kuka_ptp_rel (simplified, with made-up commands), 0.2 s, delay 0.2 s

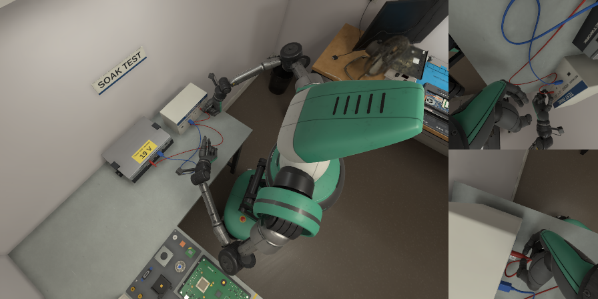R joints 83 65 -103 101 -97 45 -19, 525 -225 56, 52 69 -50, -21 -46 -86, 1, tips 17 35 105, 19 58 107, 7 44 68, -10 42 61, -21 40 56. L joints 18 36 -37 117 74 -50 151, 419 -40 141, 35 -93 14, 13 20 97, 23, tips 15 -28 125, 24 -66 125, 6 -66 126, -10 -40 66, -21 -39 60. Torso joints 285. Base. Camera 195 362 1059, 12 -39 -91, -92 -38 4

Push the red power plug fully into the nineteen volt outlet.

R: PTP_REL {A1 0.06, A2 0.01, A3 0.03, A4 0.16, A5 -0.10, A6 0.10, A7 0.19}
R: GRIP(9.5)
R: SET_thumb({thumb_x -0.4, thumb_y 3.2, thumb_z -0.6})
R: SET_index({index_x 0.9, index_y -2.4, index_z 0.0})
R: SET_middle({middle_x 0.0, middle_y -1.0, middle_z 1.9})
R: SET_ring({ring_x 0.1, ring_y 0.4, ring_z 2.7})
L: GRIP(22.8)
SET_base({forward -0.4, left 0.1, turn_left -0.02})
